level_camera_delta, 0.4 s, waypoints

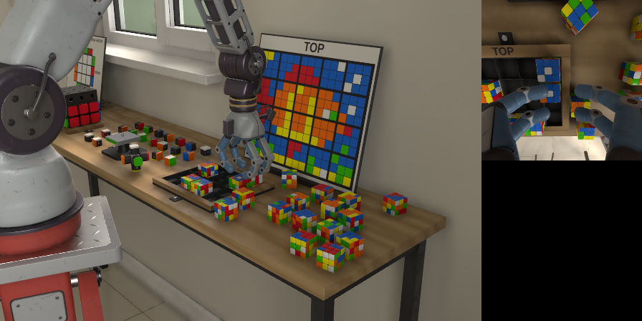R -1 449 1147, 0 100 0, 67 0 -75, 34, tips 18 -25 130, 18 25 131, -18 25 131, -18 -25 131. Base. Camera 1286, -1 34 94, 100 2 0

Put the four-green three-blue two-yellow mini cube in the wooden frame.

R591494376499506500499t500500500i500499500m500501500r500499500 B500500500
